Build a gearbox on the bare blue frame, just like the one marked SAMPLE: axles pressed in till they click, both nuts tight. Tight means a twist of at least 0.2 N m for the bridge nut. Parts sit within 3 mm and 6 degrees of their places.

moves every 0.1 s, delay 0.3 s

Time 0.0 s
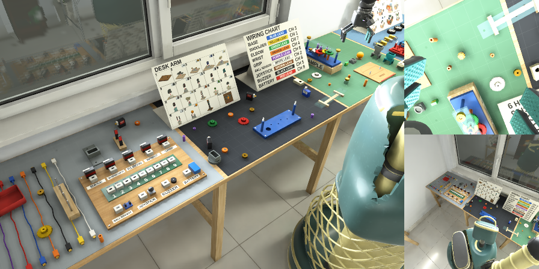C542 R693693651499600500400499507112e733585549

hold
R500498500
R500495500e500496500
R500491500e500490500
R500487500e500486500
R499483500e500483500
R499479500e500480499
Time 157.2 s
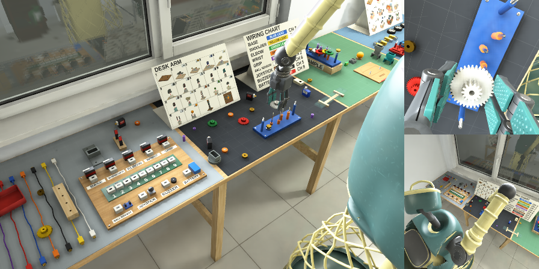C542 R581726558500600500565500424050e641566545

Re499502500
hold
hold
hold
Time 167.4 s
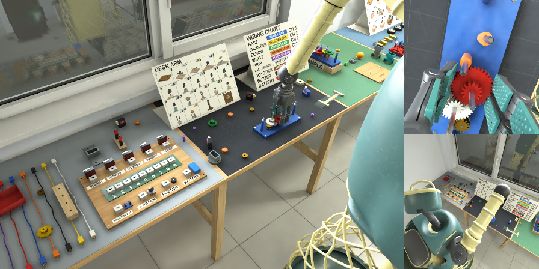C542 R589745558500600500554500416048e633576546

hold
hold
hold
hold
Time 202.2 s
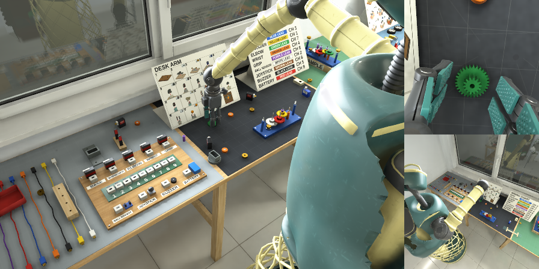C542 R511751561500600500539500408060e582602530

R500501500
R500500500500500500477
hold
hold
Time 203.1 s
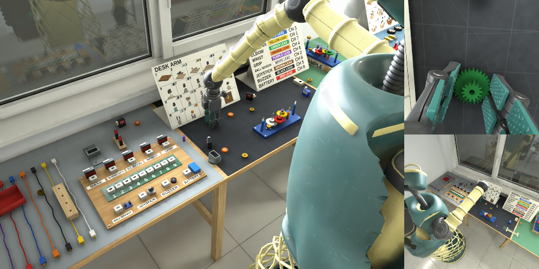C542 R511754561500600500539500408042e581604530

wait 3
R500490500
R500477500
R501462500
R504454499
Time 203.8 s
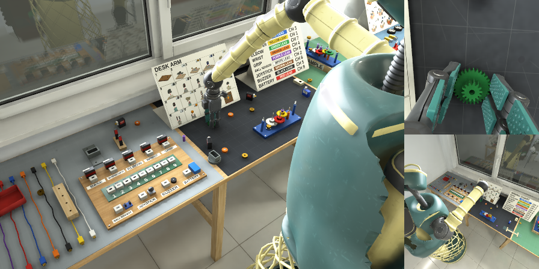C542 R511753561500600500539500408041e582603530

R512451500
R523456501
R536466502e534466502
R545477503e537472504
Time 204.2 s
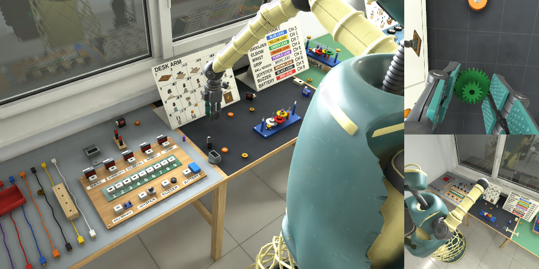C542 R512736561500600501539501408041e587587527

R551488503e537477505
R553495503e535482505
R553498503e534485504
R553499503e534487504
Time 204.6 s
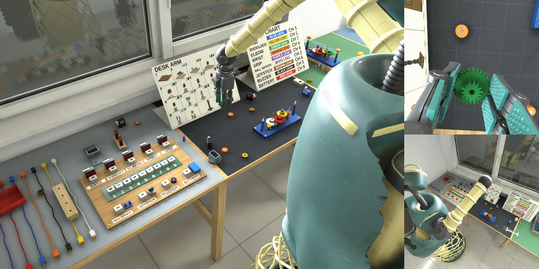C542 R529723562499600501539501408041e603574529

R553500503e534488503
R554500503e534489503
R553500503e535490502
R552500502e535491501
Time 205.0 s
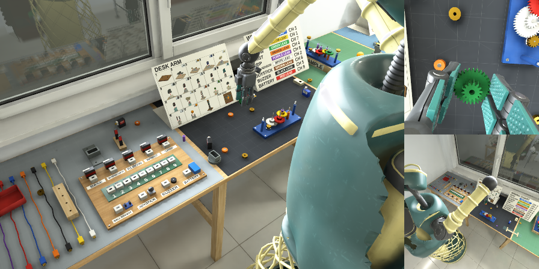C542 R555722564500600500539501408041e618567530

R553500502
R552500503
R550503503
R547507503
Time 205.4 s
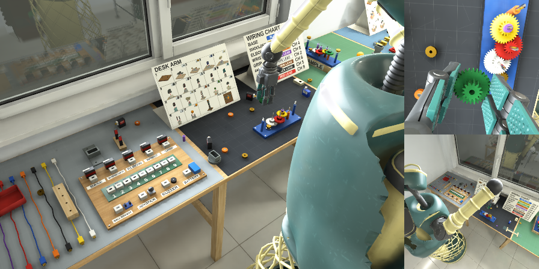C542 R576722565500600500539501408041e634563531

R536512501
R523516501
R511516500
R503513500
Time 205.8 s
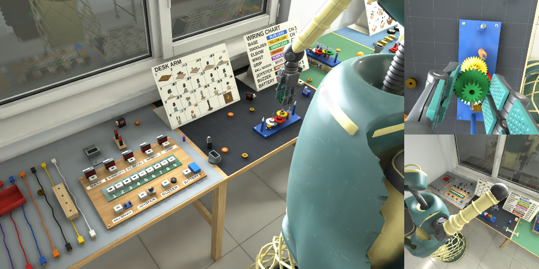C542 R598725566500600500539500408041e646563532

R499506500
hold
R500500500
R500500500
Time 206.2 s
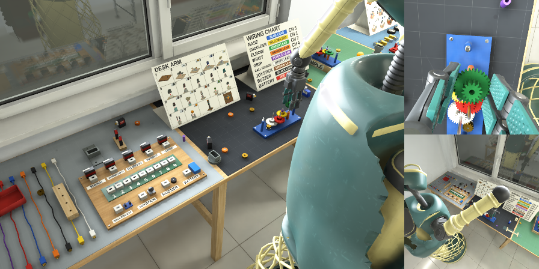C542 R602731567500600500539500408041e645566534

R500500500500500500508
R499501500
R499504500
R500506500
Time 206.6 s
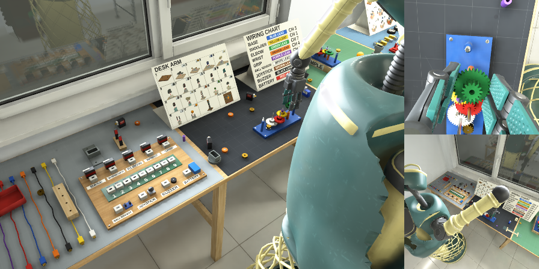C542 R602731567500600500539500408042e645566534

R500507501
R500510500
R500513500
R500513500
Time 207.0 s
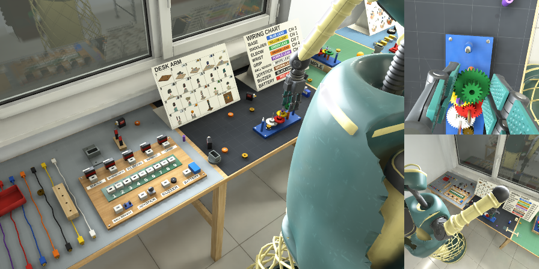C542 R602734567500600500539500408042e644568535

R500511499
R500506499
hold
R500500500
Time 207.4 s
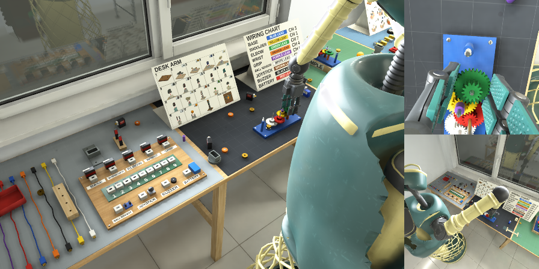C542 R602740567500600500539500408042e641572537

hold
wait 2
R499500500500500500514
R499500500500500500509
hold
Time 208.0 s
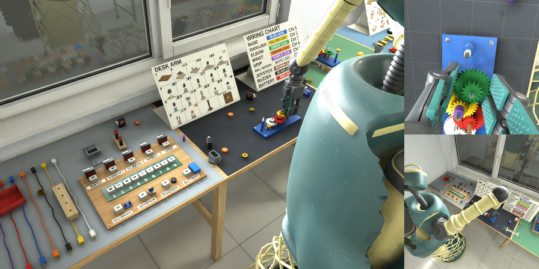C542 R602740567500600500539500408042e641572537

hold
hold
hold
R500494499
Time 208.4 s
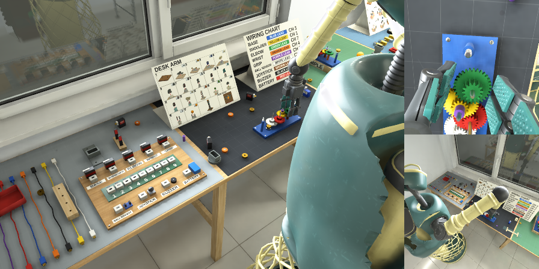C542 R602740567500600500539500408051e641572537

R500483499
R500473500500499500478e517483491
R501468500500498500500e522480489
R505472500500495500500
R511481501500491500500
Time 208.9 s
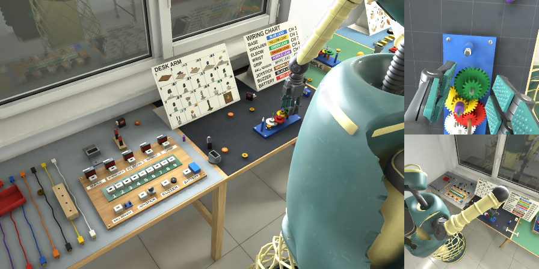C542 R602735567500600500539500408051e644568535

R518489502500487500500
R526493503500484500500
R530496503500482500500
R531498503499481499500
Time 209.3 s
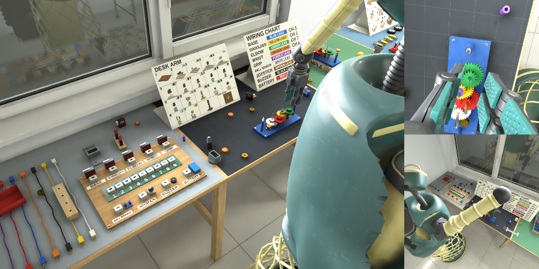C542 R607724567500600501551501414029e655562532

R530501503499481499500
R530505503500482500500
R528510503500482500500
R524515502500482500500
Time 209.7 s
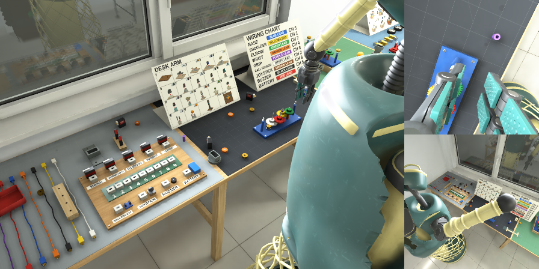C542 R618723569500600500571500429029e673564531

R518521502500482500500e519519506
R513526501500482500500e511522509
R508526501501484500500e503522510
R503524500501488499500e499518509
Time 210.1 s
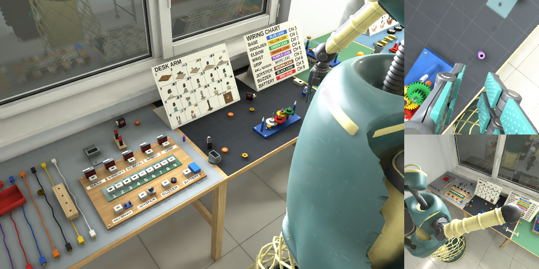C542 R631730570500600500589500455029e684572532

R501519500500492500500e497514508
R500515500500496500500e495510507
R499510500
hold
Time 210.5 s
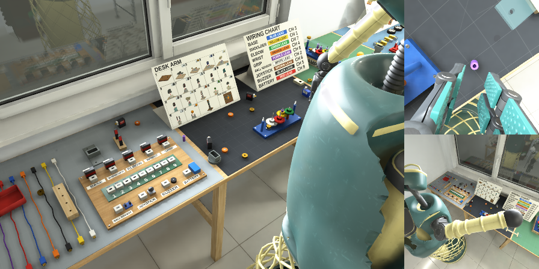C542 R633741570500600500596500473029e685580536

hold
R500499499
hold
R500504500
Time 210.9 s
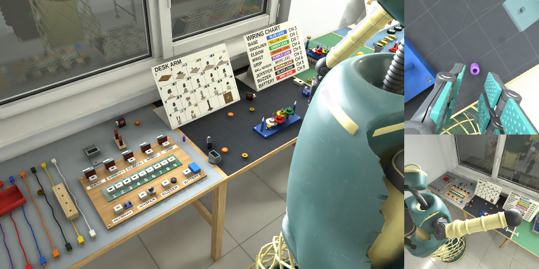C542 R633743571500600500597500474029e683582537

R499511500
R499516499
R500516499
R500514500
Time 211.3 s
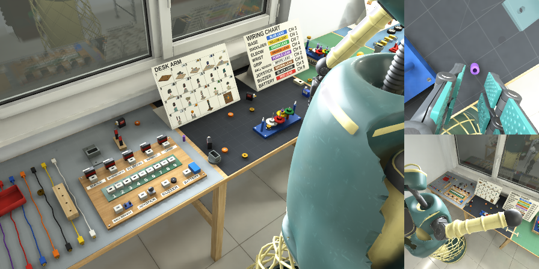C542 R633746570500600500596500474029e682583538

R500510500
R500505500
hold
hold
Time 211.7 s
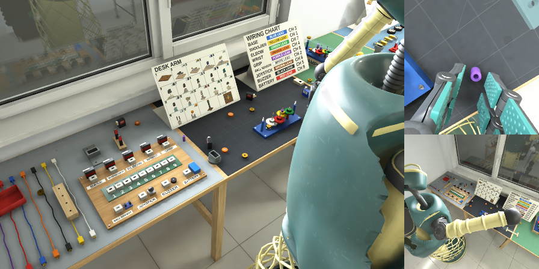C542 R633752570500600500597500474029e679587541

R500500499500500500479
hold
hold
R499499500
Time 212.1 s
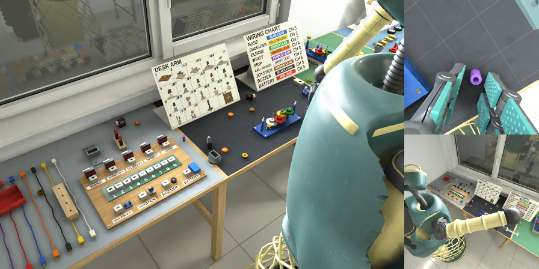C542 R633752570500600500597500474026e679587541

hold
hold
R500500500500500500492
hold
hold
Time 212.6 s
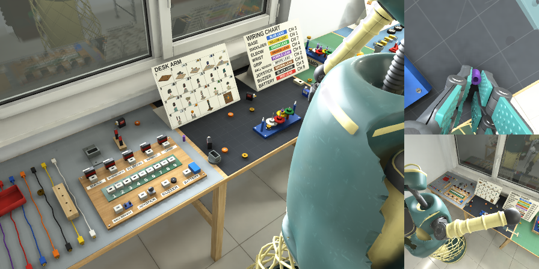C542 R633752570500600500597500474012e679587541

hold
hold
R500489499
R499476499
R499462499e517478485
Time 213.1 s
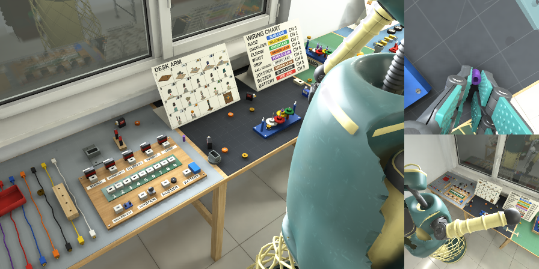C542 R633753570500600500597500474011e679588541

R497454498e520473481
R487453495e511471482
R475457491e497472486
R463469488e481479494
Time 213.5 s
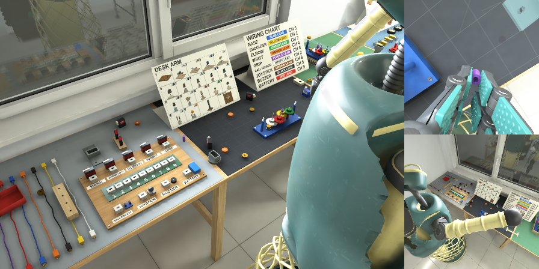C542 R632735570500600500596500474011e685578535

R455480484e470484500
R452490483e462489504
R451497482e458494506
R451503482e456498507
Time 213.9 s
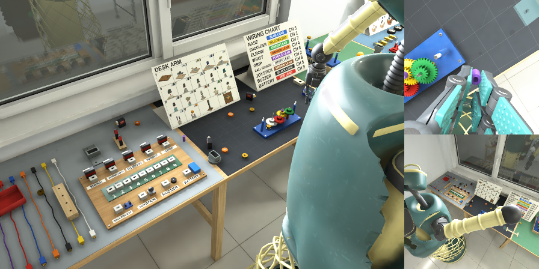C542 R618723565500600500596500474011e678567531

R453506483e456500506
R462509486e462504506
R471513489e469507506
R484513494e481509506
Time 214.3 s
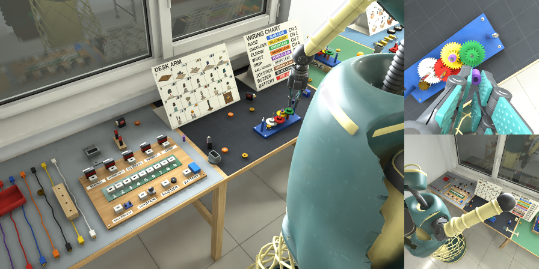C542 R595724556501600500597499474011e658565533

R493512497
R498506500
hold
hold
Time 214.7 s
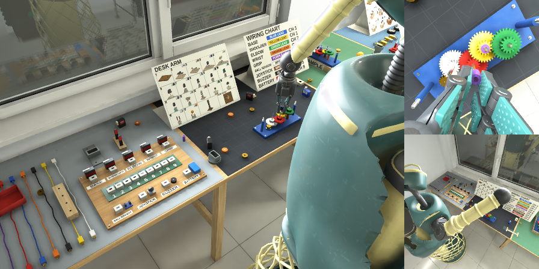C542 R588730554500600500596500474011e648569536

hold
R500502499500500500508
R500504499
R500506500
R500507500
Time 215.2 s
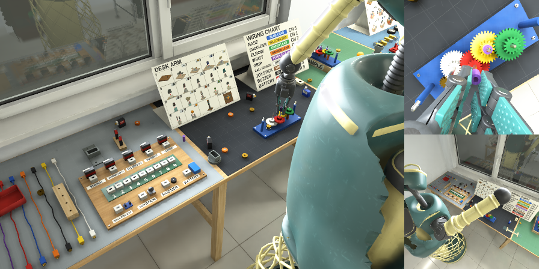C542 R588730554500600500596500474011e648569536

R500510500
R500513500
R500512500
R500510500
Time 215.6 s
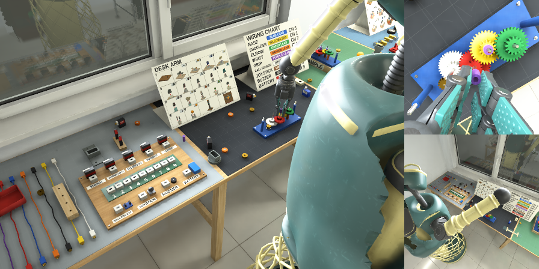C542 R589734554500600500596500474012e645571537

R500507500
R500505499
R499503499
hold
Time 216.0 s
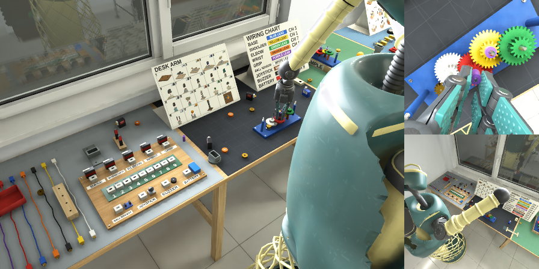C542 R589738554500600500596500474012e643574539

hold
R500500500500500500514
R500500500500500500508
hold
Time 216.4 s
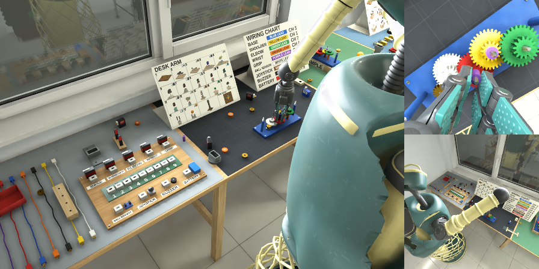C542 R589739554500600500596500474012e642575539

hold
R500498500
R500489500
R499479499500500500509
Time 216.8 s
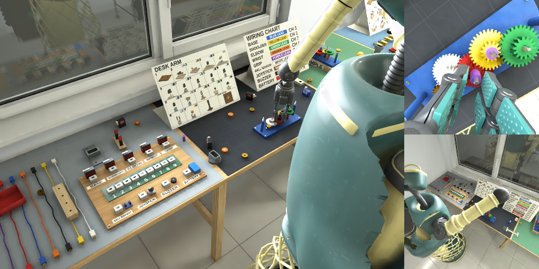C542 R589739554500600500596500474020e642575539

R495472498500502500500
R489471497500504500500
R474476495500507500500e492487492
R459483492500509500500e475493494
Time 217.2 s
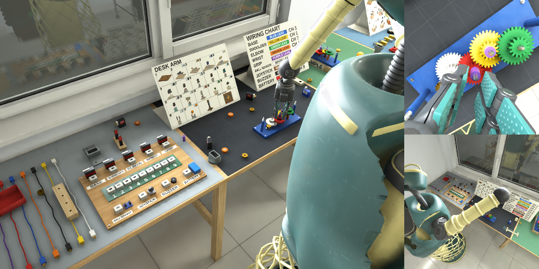C542 R588733554500600500596500473029e645569536

R451491490500510499500e462497495
R448496490500510500500e457501496
R449499489500510500500
R449499490500510500500
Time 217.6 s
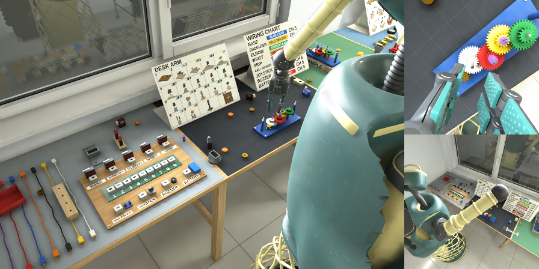C542 R575723551500600501593500463029e635565533

R449500489500510501500
R448500489500510501500
R448500490500510500500
R448499490500510500500e463509491
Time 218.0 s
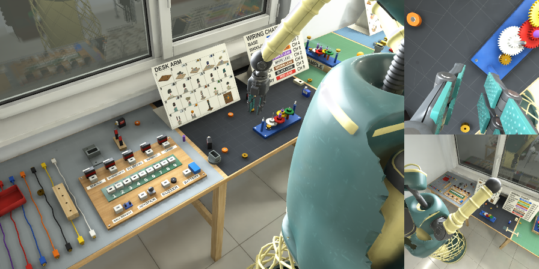C542 R552723546501600500586500448029e616567530

R449499489500511501500e465510491
R449500489500511501500e464510489
R449500490501510501500e463511487
R449500490501510500500
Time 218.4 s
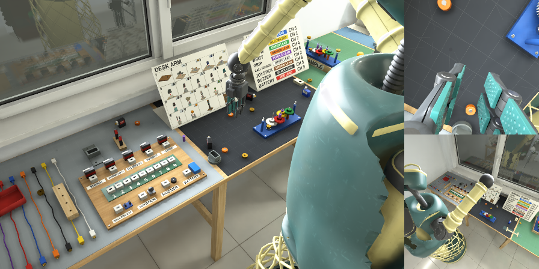C542 R529722542501600500576499436029e599571525

R449500489500510500500
R448501489500510501500
R449504490501510501500e467520487
R450508489500510501500e475530497
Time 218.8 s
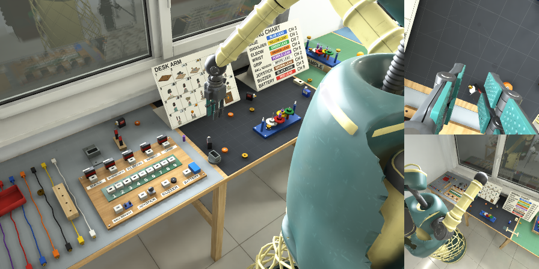C542 R506722537501600500565500424029e582576519

R454517490500510501500e483542507
R462526493501510501500e486549511
R475531496501508501500e490544509
R487530498500506501500e496537509
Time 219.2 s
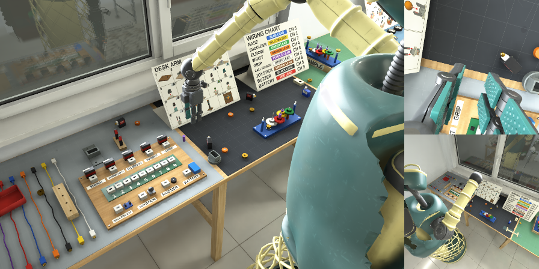C542 R484725532501600500552500415029e571590517

R496523499500504501500e500525507
R501515501e499513503
R501507500e499504500
Re499501500
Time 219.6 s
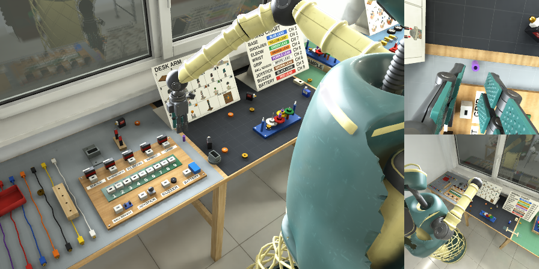C542 R474738530501600500542499409029e568607521

hold
hold
hold
hold
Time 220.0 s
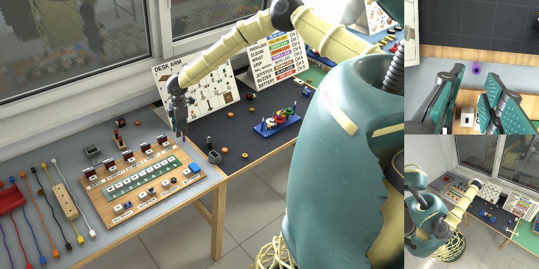C542 R474741530500600500542500409029e567608521

R501507499500500500492
R501514498
R500517499e497514501
R500516500e501516504
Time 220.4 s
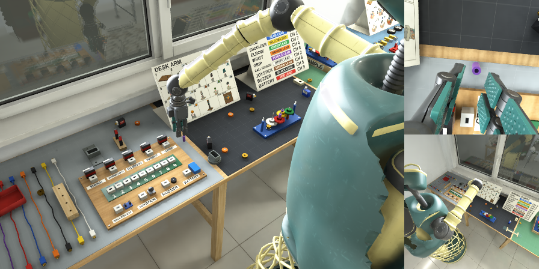C542 R475742530500600500542500409023e567608521

R500512500e504516506
R500508500e504512505
R500503500e503506503
Re501502501
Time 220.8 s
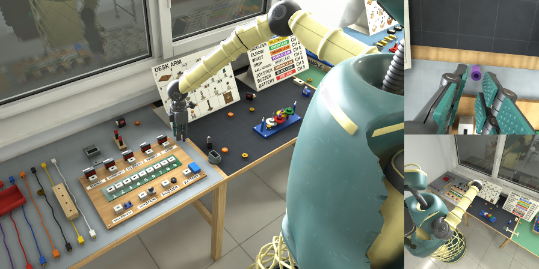C542 R475748530500600500542500409021e567615522

hold
R500499500501500500487
hold
R500500500500500500500
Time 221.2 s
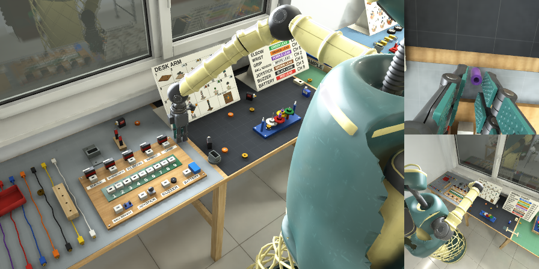C542 R475750530500600500542500409021e568617523

hold
hold
hold
R500489499500500500490
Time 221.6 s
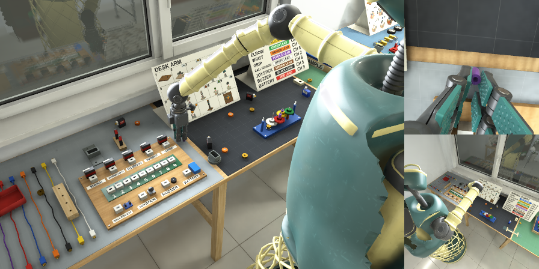C542 R475750530500600501542501409012e568617523

R500476499
R501462500e509474502
R504453501500499500500e515468504
R514451504500498500500e522463506
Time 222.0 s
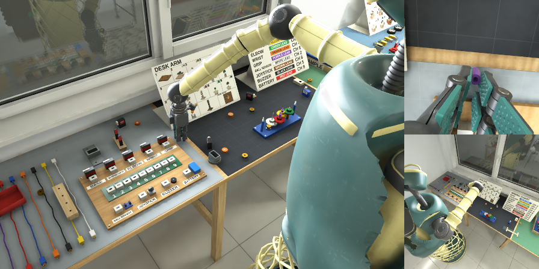C542 R475746530500600501542501409012e569612523

R525456505499497499500
R537467508499497499500
R546479511499497499500
R552489512e543479516
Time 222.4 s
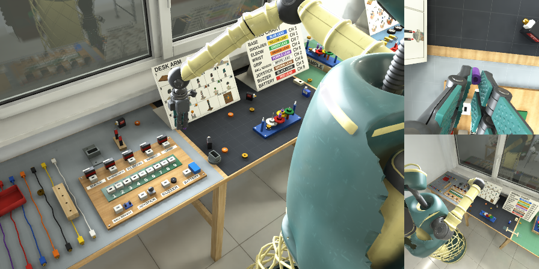C542 R479727531499600502544502410011e578596525

R553496512499498500500
R554499512499497500500
R554500512500497499500e540487511
R553500512500497499500e541488510
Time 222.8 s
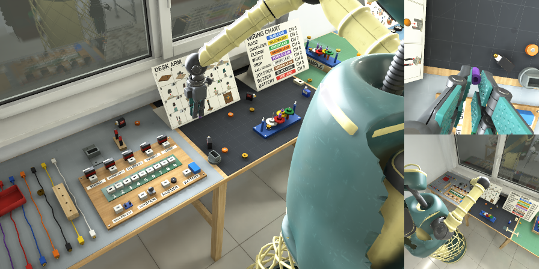C542 R502718536499600501548501412011e596585531

R553501512500497499500e541490509
R552500512500497499500
R553500512499497499500
R553499512e544492505
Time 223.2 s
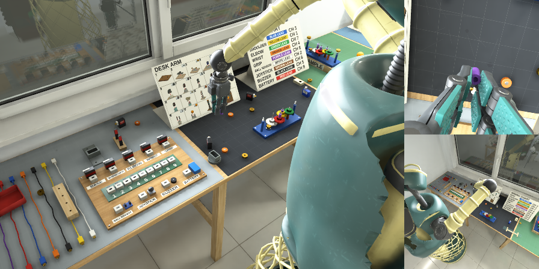C542 R523718541499600501551501414011e614579536

R553500512500498499500e545493504
R553501512500497499500e544494503
R552501512500497500500e544495501
R550503511500497500500e542497500
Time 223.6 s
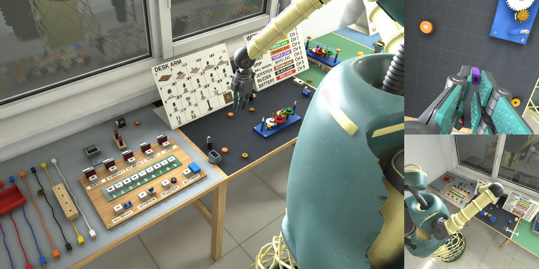C542 R546718546500600500554500416011e633576538

R547506510500497499500e538501500
R536511508500498499500
R524516506
R511516503
